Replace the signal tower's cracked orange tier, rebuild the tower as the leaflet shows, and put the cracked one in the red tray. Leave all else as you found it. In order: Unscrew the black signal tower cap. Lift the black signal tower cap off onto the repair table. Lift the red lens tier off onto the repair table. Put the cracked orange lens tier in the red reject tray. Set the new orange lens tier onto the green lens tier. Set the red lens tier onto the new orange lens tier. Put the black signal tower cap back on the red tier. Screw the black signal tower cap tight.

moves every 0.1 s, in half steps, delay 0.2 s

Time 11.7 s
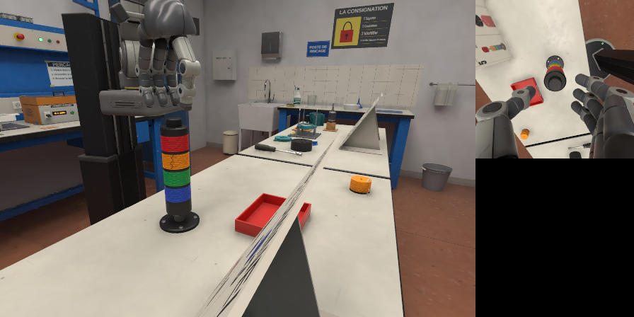C517 R466510383500600500434500575072t500451676i530546678m500546678r470546678e427393461

hold
hold
R500514500
R498530499t500503500i500497500m500497500r500497500
R498548499t500504500i500498500m500498500r500498500
R498558499t500503500i500497500m500497500r500497500
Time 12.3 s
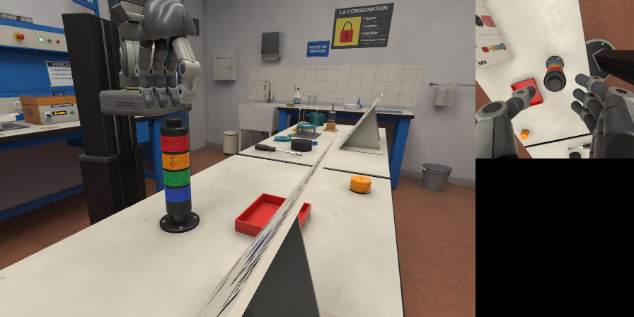C517 R466512383500600500434500575072t500451676i530546678m500546678r470546678e428393460

R500550500t500510500i500490500m500490500r500490500
R500534500t500503500i500498500m500498500r500498500
R499516502t500509499i500496500m500496500r500496500
Rt500505500i500495500m500495500r500495500
Rt500505500i500497500m500497500r500497500
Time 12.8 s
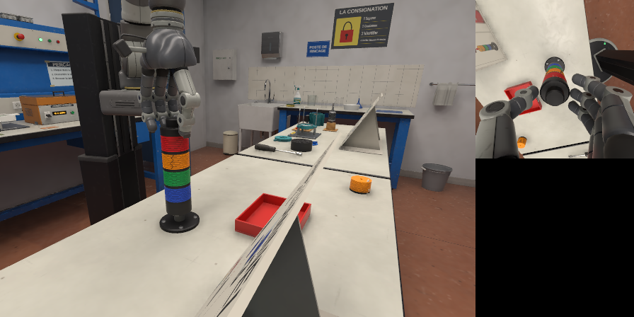C517 R465525383500600500434500575058t500458676i530539678m500539678r470539678e431396454

Rt500509498i500495499m500495499r500495499
Rt500514497i500495499m500494499r500495499
R500500500500498500500t500513497
Rt500514497i500494500m500491499r500494500
R496498502t500512498
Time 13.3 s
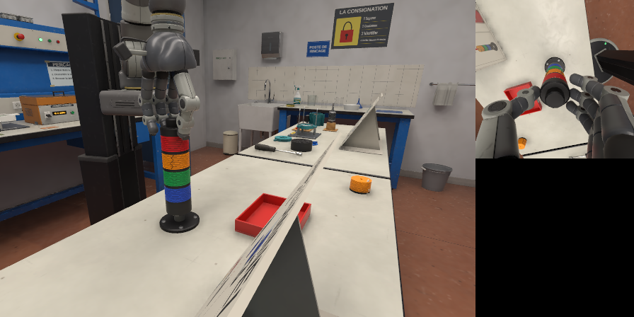C517 R465525383500600500434500575053t500462676i530535677m500538678r470535677e431396454

Rt500509498i500498500m500491499r500498500
Rt500507499i500501500m500493499r500501500
R496500502500496500500t500504499i500504500m500495499r500504500
R496500502500470500500t500503499
R499500502500440500500t500502500i500503501m500496500r500503501
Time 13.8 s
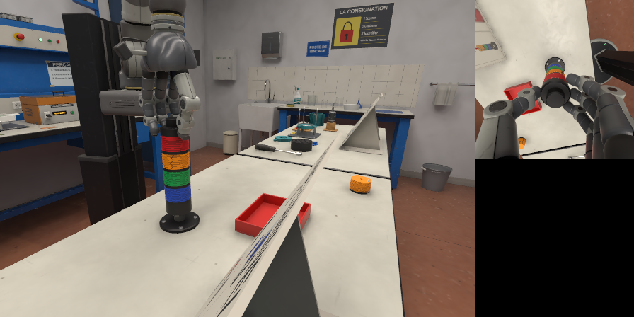C517 R466525383500600500433500574052t500463676i530530677m500538678r470530677e431396454

R499500502500416500500t500504499m500495499e482500494
R499500502500404500500t500507499i500499500m500494499r500499500
R499500502500400500500t500508498
R499500502500398500500
R499498502500398500500
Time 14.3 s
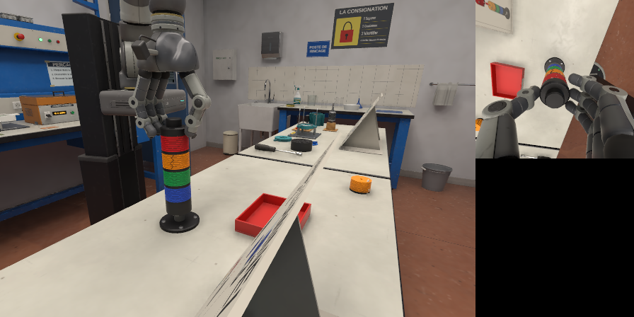C517 R465525383500600500403500523053t500461676i530534678m500537678r470534678e428396453

R499498502500398500500t500507499
R497500500500398500500e480500490
R497500500500398500500
R496498499500400500500
R498500499500400500500t500506499
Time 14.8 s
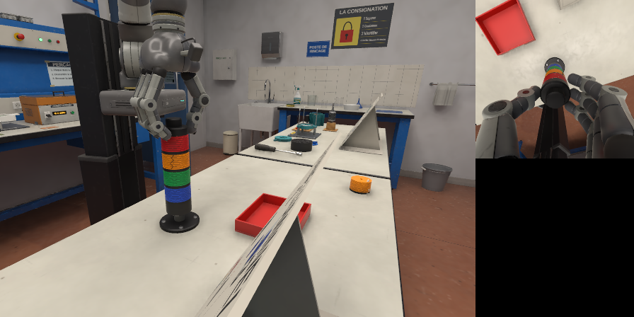C517 R466525383500600500428499431053t500462676i530532678m500538678r470532678e425396451

R498500499502398501500
R497498498502398501500r500501500
R498500499500400500500t500505499i500501500e478504489
R498500499500400500500
R498498499500400500500
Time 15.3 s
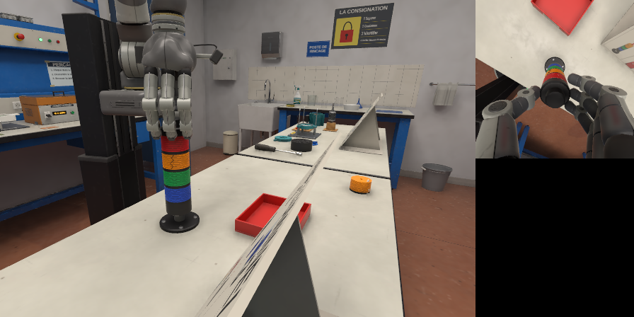C517 R465525383500600500518500402053t500462676i530532678m500538678r470532678e421397449

R500500497500398500500t500506499
R501500498502398501500i500499500r500499500
R501498498502398501500e477506484
R501500498500398500500
R500500500500398500500
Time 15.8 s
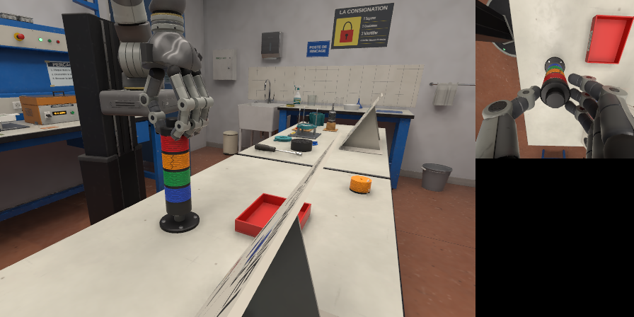C517 R465525383500600500592500461053t500462676i530533678m500538678r470533678e416398446

R500500500500400500500
R501500498500400500500
R502498501500398500500t500505499i500501500m500495499r500501500e473510483
R502500501500400500500
R502500501500412500500
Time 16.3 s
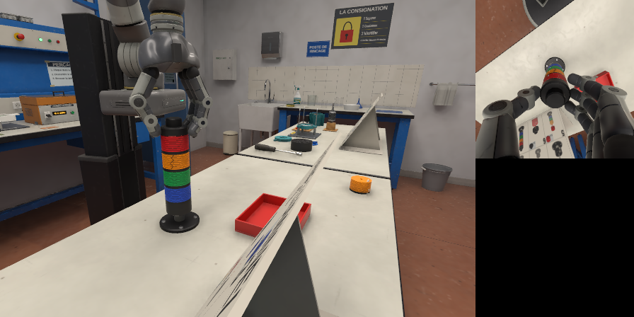C517 R465525383500600500584500555053t500462676i530532678m500538678r470532678e410399443

R502498501500428500500t500504499m500496499
R502500501500460500500t500501500m500499500
Rt500499500m500501500
R502498501499502502500t500498500i500502500m500502500r500502500
R502500501499508502500t500497500i500504500m500503500r500504500
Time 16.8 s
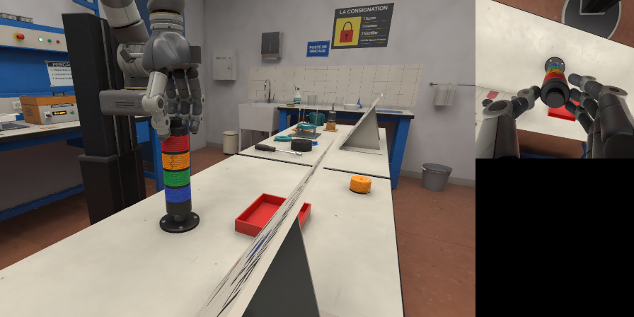C517 R465525383501600500526500597054t500461676i530533678m500538678r470533678e404402439

R500500500500532500500t500496500i500505500m500505500r500505500
R497500500500562500500t500493500i500508500r500508500
R498500499500584500500t500495500i500507500m500502500r500507500
R500500500500596500500t500497500e517494510
R500498500500600500500
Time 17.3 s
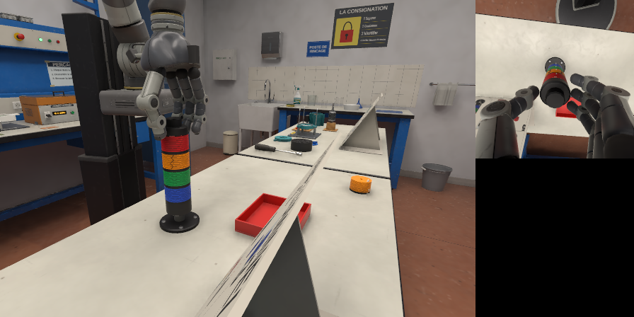C517 R465525383500600500549500587063t500457676i530538678m500543678r470538678e407401441

R499498502500600500500
R500500500500600500500
R500500500500600500500
R500500500500600500500
R500500500498600499500e515496511
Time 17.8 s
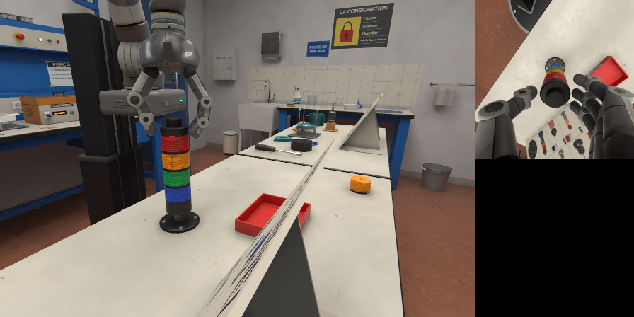C517 R465525383500600500600500509066t500454676i530543678m500543678r470543678e413399444

R500498500498600499500
R499500502500600500500
R502500501500600500500
R503500500500600500500
R500498500500600500500
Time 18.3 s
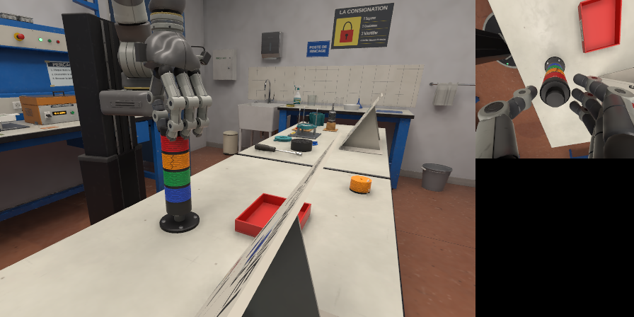C517 R465525383500600500563500422066t500454676i530543678m500543678r470543678e418397448

R500500500500602500500e510498507
R500500500498602499500
R500500500500600500500
R500500503500600500500
R500500500500600500500
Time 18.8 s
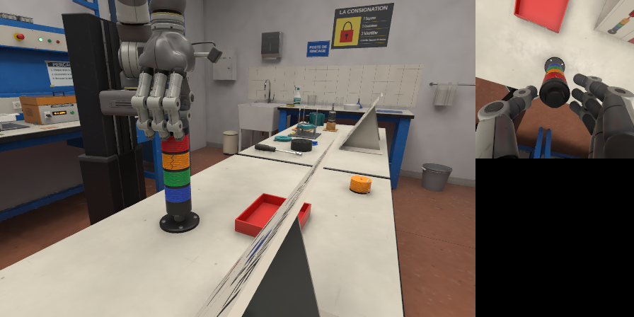C517 R465525383500600500470500405066t500454676i530543678m500543678r470543678e422397450

R500500500500600500500
R500500500500600500500e508498506
R500500500500600500500
R498498499500600500500
R500498500499600502500
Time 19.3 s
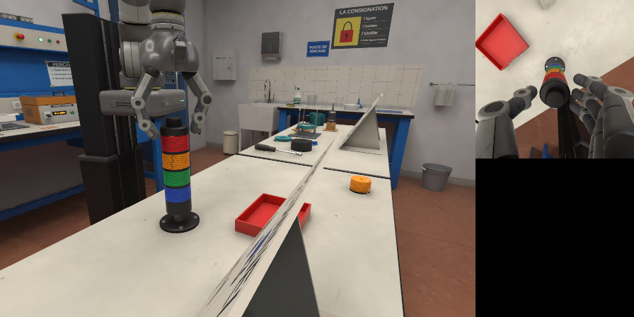C517 R466525383500600500404500472066t500454676i530543678m500543678r470543678e427396452

R502500501499598502500t500504500i500496501m500496500r500496501
R502500501500588500500t500505500m500495500e506498505
R500500500500572500500t500505500i500495500m500495500r500495500
R498500499500540500500t500505500i500495500m500495500r500495500
Rt500505500i500495500m500495500r500495500
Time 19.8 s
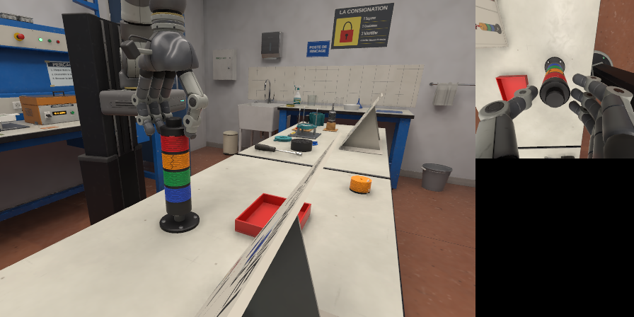C517 R466525383500600500421500561061t500456676i530540678m500541678r470541678e430396454

Rt500503500i500499500m500499500r500499500
R500500500500500500500t500507498i500498499m500496499r500498499
Rt500512497i500496499m500493499r500496499
Rt500512497m500493498
Rt500512497i500495499m500491498r500495499
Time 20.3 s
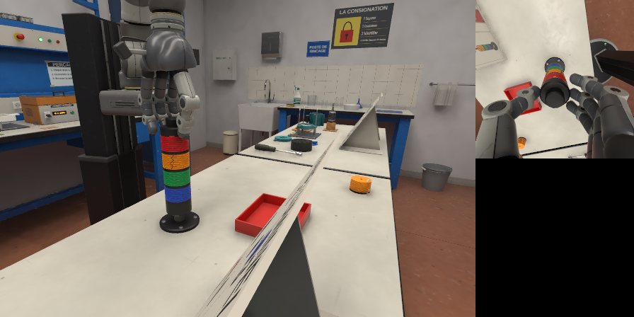C517 R465525383500600500433500575054t500461676i530535678m500538678r470535678e431396454

Rt500511498
R498498503500494500500t500509499i500498500m500491499r500498500
R498498503500470500500t500507499i500500501m500493499r500500501
R498500503500440500500t500506499i500501501r500501501
R499500502500418500500t500505499i500502500m500494499r500502500
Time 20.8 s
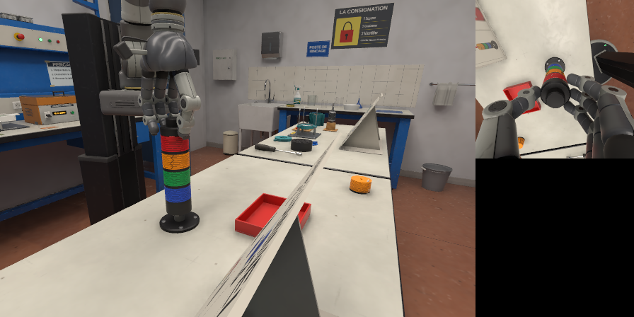C517 R466525383500600500429500571053t500462676i530530677m500538678r470530677e431396454

R499500502500404500500t500504499i500502500m500495499r500502500
R499500502500398500500t500503499i500502500r500502500
R499498502500396500500e480500493
R497500500500398500500t500505499m500494499
R497500500500400500500t500507499i500499500r500499500
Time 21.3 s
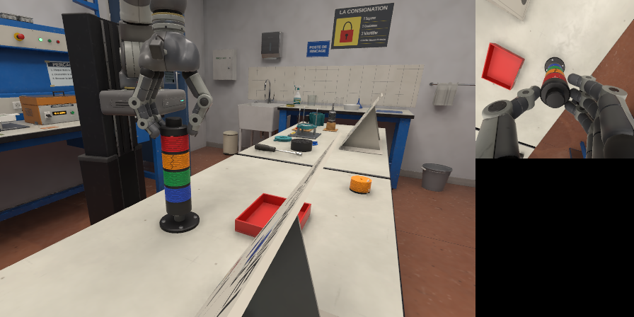C517 R466525383500600500400500493054t500461676i530532677m500538678r470532677e428396453

R499498502500398500500t500508499m500494499
R498500499500398500500t500509499m500493499
R498500499500400500500t500508499i500499500r500499500e481502489
R498498499500400500500t500507499
R497500498500398500500t500505499m500494499
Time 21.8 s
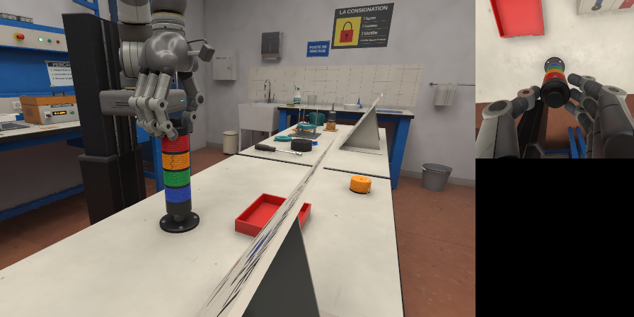C517 R466525383500600500451499413053t500462676i530532677m500538678r470532677e424396451

R498500499500398500500t500505499i500501500r500501500
R498500499502400501500t500504499m500495499
R500500497502400501500i500502500
R500500497500398500500t500503499r500501500e477504488
R498500499500398500500t500504499m500494499
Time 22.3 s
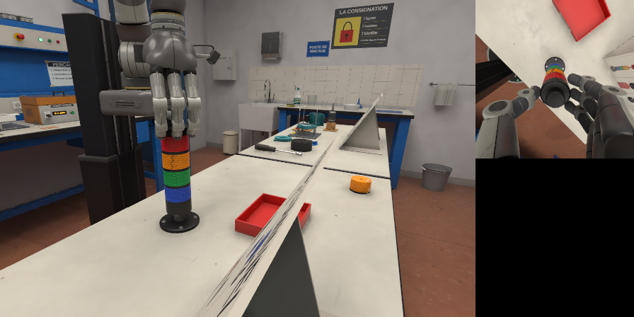C517 R465525383500600500546500411053t500462676i530532677m500538678r470532677e420397449

R500500500500400500500t500506499i500499500
R503500500500400500500t500507499m500493499r500499500
R500500500500398500500i500498500
R500500500500398500500m500493499e476508485
R502500501502398501500
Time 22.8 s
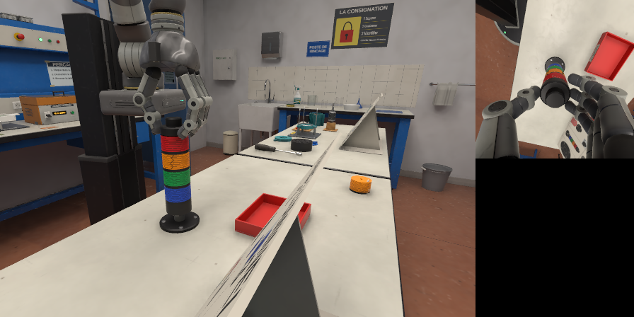C517 R465525383500600500599500489053t500462676i530532677m500538678r470533677e415398446

R502500501502400501500t500505499m500494499
R502500501500400500500i500501500r500501500
R502500501500400500500t500504499m500495499e473510486
R502500501500412500500
R500500500500430500500t500503499
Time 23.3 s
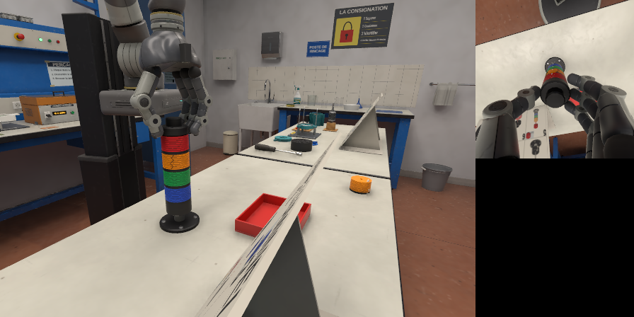C517 R465525383500600500564500577053t500462676i530531677m500538678r470532677e409400442

R500500503500460500500t500501500m500498500
Rt500499500m500501500
R500500500t500498500i500502500m500502500r500502500
R500500500500508500500t500497500i500504500m500504500r500504500
R500500500500534500500t500496500i500505500m500505500r500505500
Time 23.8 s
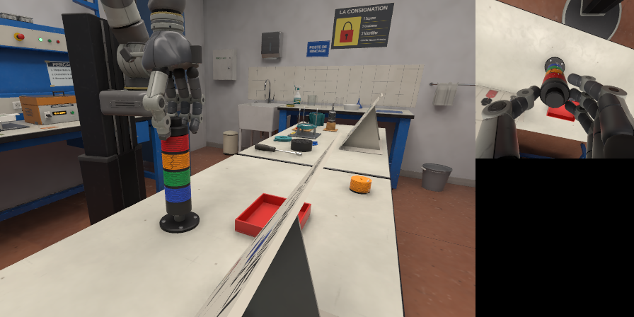C517 R465525383500600500525500597055t500460676i530532677m500538678r470533677e405402440

R500500500500562500500t500494500i500509500m500505500r500509500
R500498500500582500500t500496500m500502500
R500498500500596500500i500506500e519492511
R498500499500600500500
R498500499500600500500
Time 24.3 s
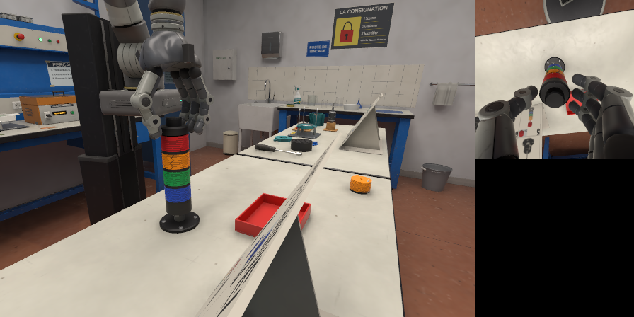C517 R465524383500600500571500571066t500455676i530541677m500544678r470542677e408400442

R500500500500600500500r500501501
R502500501500602500500
R499500502500602500500
R500498500500600500500e515496511
R502498501500600500500
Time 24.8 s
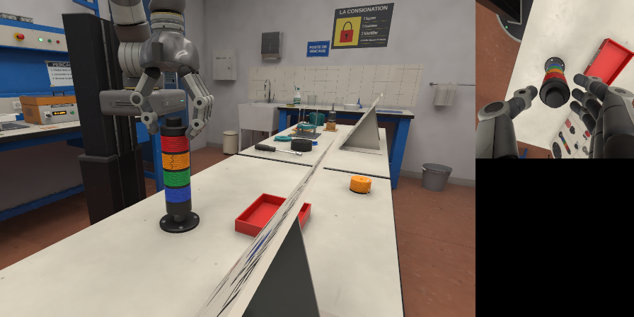C517 R465525383500600500598500480066t500455676i530543677m500543678r470544678e414398445

R500500500500600500500
R500500500500600500500
R500500500500600500500
R500500500500600500500e510496507
R500500500500600500500
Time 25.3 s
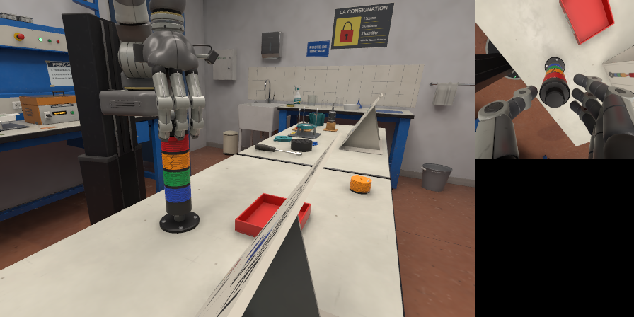C517 R465525383500600500538500407066t500455676i530543677m500543678r470544678e419397448

R500500500500600500500
R502500501500600500500
R502500501500602500500
R499500502499602502500
R500500500499600502500e507498508
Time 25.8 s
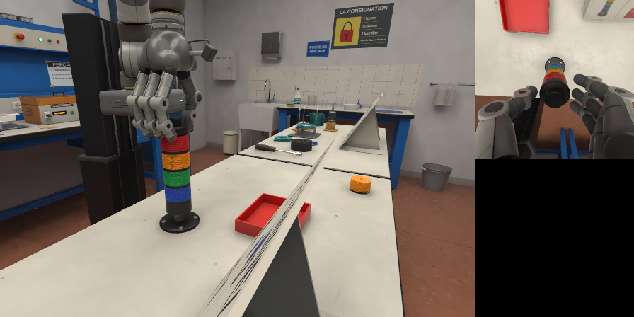C517 R465525383500600500444501417066t500455676i530543677m500543678r470544678e424397450

R500500500498600499500
R498498499498600499500
R500498500500600500500
R502500501500600500500
R500502500500598500500t500504500i500496501m500496500r500495500
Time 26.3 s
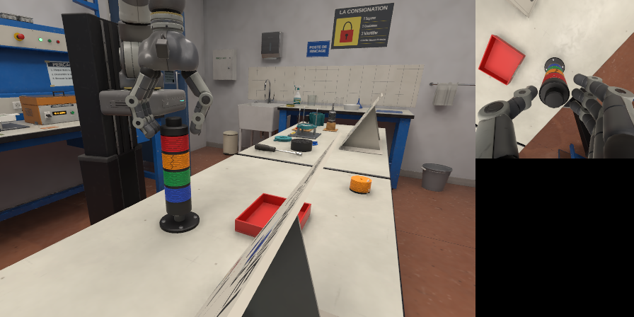C517 R465524383500600500400500501066t500454676i530543677m500543678r470544678e427396453

R500500500500588500500t500505500m500495500
R500500500500570500500t500505500i500495501m500495500r500495500
R500500500500540500500t500505500i500495500m500495500r500494500
Rt500505500i500495500m500495500
Rt500504499i500498499m500498499r500498499
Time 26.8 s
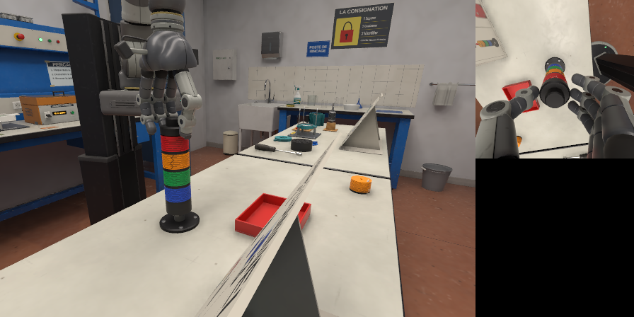C517 R465525383500600500432500573058t500459676i530539678m500539678r470539678e431396454

Rt500509498i500497499m500496499r500497499
R500500500500500500500t500513497i500495499m500493499r500495499
Rt500512497i500496499m500493499r500496499
R499498502t500512497i500495499m500490498r500495499
Rt500510498m500490499
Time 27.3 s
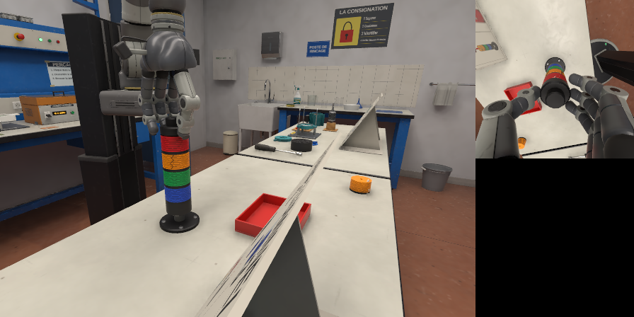C517 R466525383500600500433500574053t500462675i530533677m500539678r470533678e431396454

R498498503500496500500t500508499i500499500m500491499r500499500
R498498503500470500500t500507499m500493499e488498496
R499498502500438500500t500506499i500502501r500502501
R499500502500416500500t500506499m500494499
R499500502500404500500t500505499m500495499r500502500
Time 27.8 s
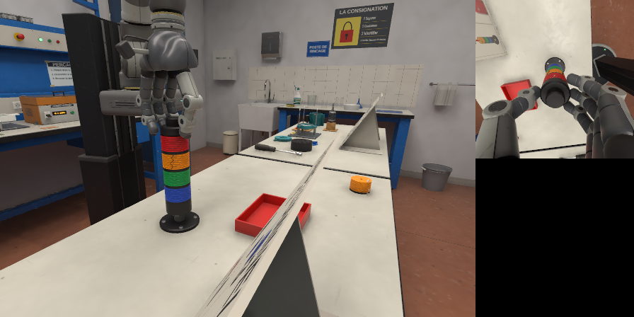C517 R466525383500600500422500563053t500462676i530530677m500538678r470530677e430396454

R499498502500398500500t500504499i500502500r500502500
R497498500500398500500
R497500500500398500500e480500493
R497500500500398500500t500506499i500499500m500494499
R497498500500398500500t500508499m500493499r500499500
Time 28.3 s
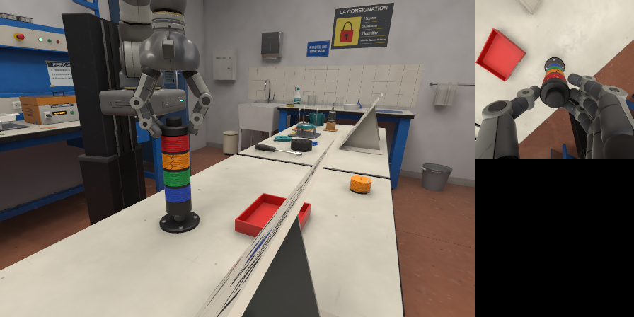C517 R466525383500600500403500474054t500461676i530533678m500538678r470533677e427396452

R498498499500400500500i500498500
R498500499500400500500
R498500499500398500500e481502489
R498498499500398500500t500507499i500501500m500494499
R498500499500400500500t500506499m500495499
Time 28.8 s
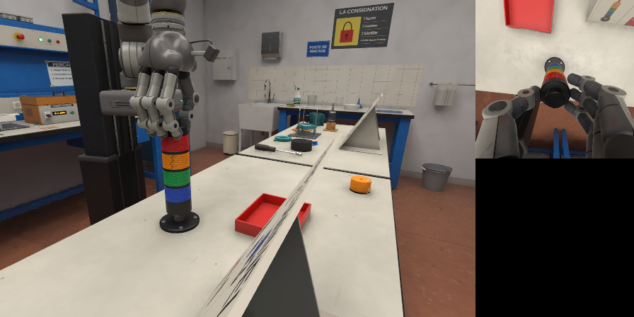C517 R465525383500600499469499405053t500462676i530531677m500538678r470532677e423396451

R498500499502398501500t500505499r500501500
R498500499502398501500i500501500
R500500497500400500500t500504499
R501498498500398500500m500494499e478504489
R501500498500398500500t500505499
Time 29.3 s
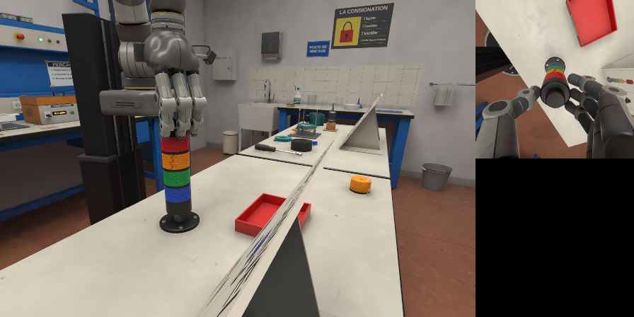C517 R465525383500600500563500422054t500462676i530532677m500538678r470532677e419397448

R501500498500400500500
R500498500500400500500t500506499
R500500500500398500500r500499500e476506485
R500500500500398500500i500499500m500493499
R500500500500400500500
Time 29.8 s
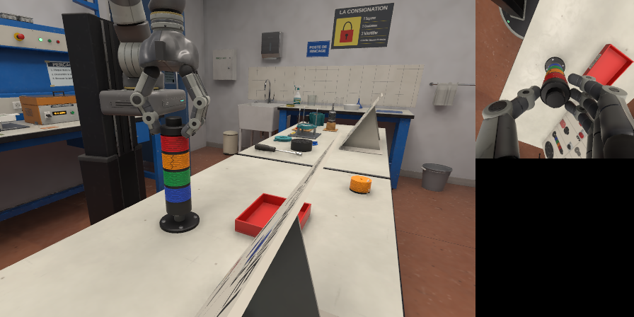C517 R465524383500600500600500509054t500462676i530533678m500538678r470533677e414398446

R502500501500398500500m500493499
R502500501500400500500t500505499m500494499
R502500501500412500500i500501500r500501500e477512484
R502498501499430502500t500503499m500496499
R502500501500460500500t500501500i500501500m500499500r500501500
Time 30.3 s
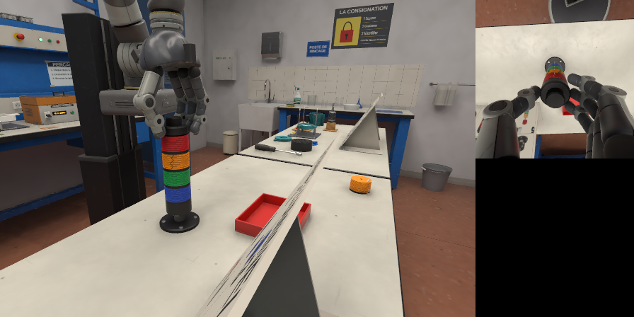C517 R465524383501600500549500587053t500462676i530532677m500538678r470532677e407400442

R500500503500490500500t500499500m500501500
Rt500498500i500502500m500502500r500502500
R500500500500508500500t500497500i500503500m500504500r500503500
R500500500500534500500t500496500i500505500m500505500r500505500
R500500500500562500500t500494500i500509500m500505500r500509500
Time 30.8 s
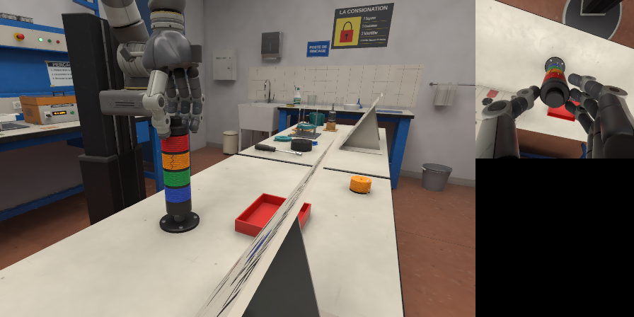C517 R465524383500600500526500596057t500459676i530533678m500540678r470533677e405401440

R500500500500582500500t500496500m500502500
R500498500500596500500e519494511
R500498500500600500500r500503501
R498500499500600500500
R500500500500600500500i500501501
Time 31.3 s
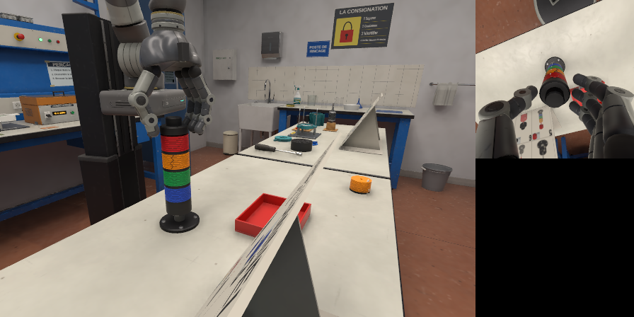C517 R465524383500600500583500555066t500455676i530542678m500544678r470542677e409400443

R502500501500600500500
R500500500500600500500
R498498499500600500500e513496509
R499498502500600500500
R500500503500600500500
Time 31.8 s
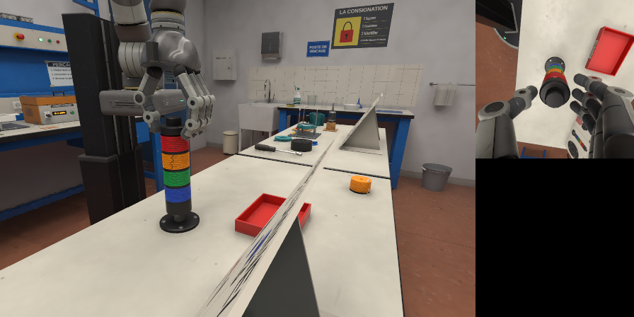C517 R465524383500600500592500462066t500455676i530543678m500544678r470544678e416398446

R502500501498600499500
R500500500498602499500
R500500500500600500500
R500500500500600500500e509498504
R500500500500600500500
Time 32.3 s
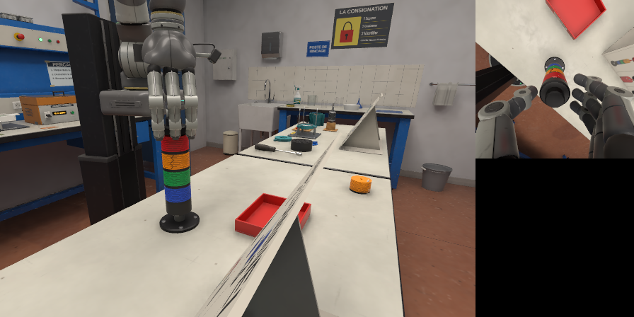C517 R465524383500600500519500402066t500455676i530543678m500544678r470544678e420397449

R500500500500600500500
R502500501498600499500
R500500500498600499500
R500498500500600500500
R500498500500600500500e509500504
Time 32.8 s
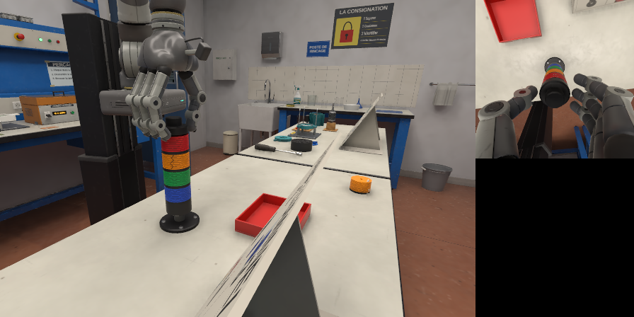C517 R465524383500600500429500430066t500455676i530543678m500544678r470544678e424396451

R500500500500600500500
R497500500500600500500
R502500501500602500500
R502500501500598500500t500504500i500495500m500496500r500495500
R500500500500586500500t500505500m500495500
